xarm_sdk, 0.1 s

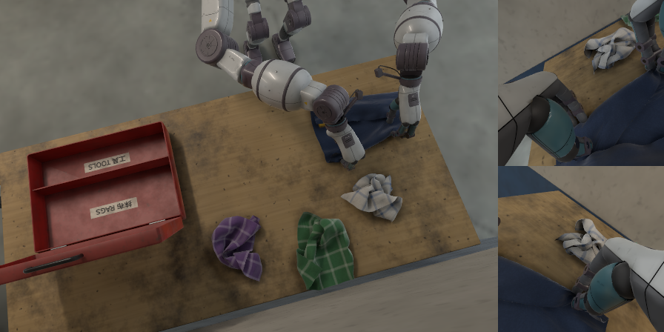R 986 -56 822, 1 8 -100, 99 14 2, 0, tips 21 46 155, 30 67 156, 5 64 155. L 931 136 823, 6 -9 -99, -100 -2 -5, 28, tips 21 -33 153, 30 -81 155, 6 -83 154. Base. Camera 1279 -448 2020, -29 5 -96, 30 95 -4
right.set_servo_cartesian([985.8, -56.1, 822.2, 178.9, -4.3, 98.4])
right.set_gripper_position(0)
right.move_thumb(21.5, 46.3, 154.9)
right.move_index(30.0, 66.9, 156.1)
right.move_middle(5.4, 63.7, 155.5)
left.set_servo_cartesian([930.8, 136.4, 822.9, -176.9, -5.0, -89.4])
left.set_gripper_position(203)
left.move_thumb(21.4, -33.0, 153.5)
left.move_index(29.9, -80.6, 154.9)
left.move_middle(6.0, -82.9, 154.2)
base.move(0.0, 0.0, 0.0)

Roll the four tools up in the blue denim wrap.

right.set_servo_cartesian([986.3, -56.0, 821.0, 178.9, -4.3, 98.3])
right.move_thumb(22.5, 65.3, 148.9)
right.move_index(29.0, 52.9, 151.1)
right.move_middle(6.4, 56.7, 152.4)
left.set_servo_cartesian([934.0, 136.3, 819.9, -176.7, -5.0, -89.4])
left.set_gripper_position(142)
left.move_thumb(21.4, -38.0, 153.5)
left.move_index(29.9, -74.6, 154.9)
left.move_middle(6.0, -78.9, 154.2)
base.move(0.1, 0.0, 0.0)
